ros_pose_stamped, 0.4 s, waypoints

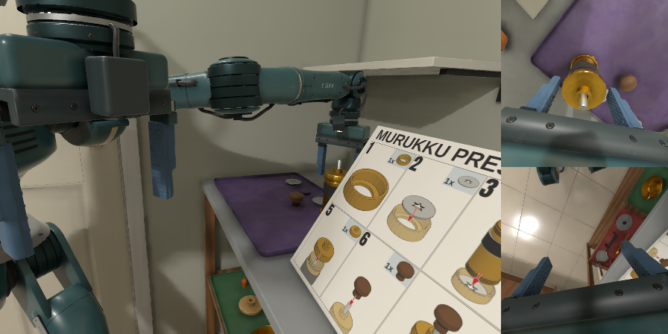R 416 15 230, 0 0 -100, 0 100 0, 110. L 466 569 126, 0 0 -100, -99 11 0, 75. Camera 628 -105 330, -50 82 -28, 85 53 3
right_pose: {position: {x: 0.4163, y: 0.0147, z: 0.2297}, orientation: {x: 0.000, y: -1.000, z: 0.000, w: 0.000}}
right_gripper: {position: 0.1100}
left_pose: {position: {x: 0.4658, y: 0.5693, z: 0.1263}, orientation: {x: -0.667, y: 0.745, z: -0.001, w: 0.001}}
left_gripper: {position: 0.0745}

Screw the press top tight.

right_pose: {position: {x: 0.4163, y: 0.0145, z: 0.2299}, orientation: {x: 0.000, y: -1.000, z: 0.000, w: 0.000}}
left_pose: {position: {x: 0.4661, y: 0.5687, z: 0.1273}, orientation: {x: -0.738, y: 0.675, z: 0.000, w: 0.002}}
